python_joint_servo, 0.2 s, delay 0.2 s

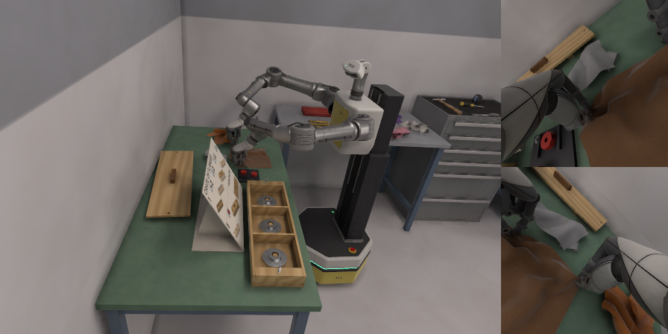R joints 92 49 -91 89 -110 51 -124, 692 -79 51, 0 0 -100, 97 26 0, 0, tips 17 42 135, 18 56 136, 7 49 68, -11 47 60. L joints 85 48 -84 94 -123 67 -102, 674 101 14, -1 0 -100, -100 -7 1, 0, tips 18 -44 132, 20 -57 133, 7 -48 68, -11 -47 60. Torso joints 609. Base. Camera 814 1566 866, -12 -85 -51, -99 10 7
right.servo_j([1.611, 0.857, -1.584, 1.555, -1.912, 0.886, -2.171])
right.gripper.move(0.000)
right.move_thumb(0.017, 0.042, 0.135)
right.move_index(0.018, 0.056, 0.136)
right.move_middle(0.007, 0.049, 0.068)
right.move_ring(-0.011, 0.047, 0.060)
left.servo_j([1.487, 0.836, -1.461, 1.645, -2.140, 1.169, -1.783])
left.gripper.move(0.000)
left.move_thumb(0.018, -0.044, 0.132)
left.move_index(0.020, -0.057, 0.133)
left.move_middle(0.007, -0.048, 0.068)
left.move_ring(-0.011, -0.047, 0.060)
torso.move(0.609)
base.move(0.000, 0.000, 0.000)

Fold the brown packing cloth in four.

right.servo_j([1.612, 0.859, -1.584, 1.558, -1.912, 0.890, -2.166])
right.move_thumb(0.021, 0.074, 0.120)
right.move_index(0.024, 0.025, 0.120)
right.move_middle(0.007, 0.048, 0.068)
left.servo_j([1.486, 0.834, -1.463, 1.642, -2.138, 1.171, -1.786])
left.move_thumb(0.020, -0.067, 0.123)
left.move_index(0.022, -0.036, 0.123)
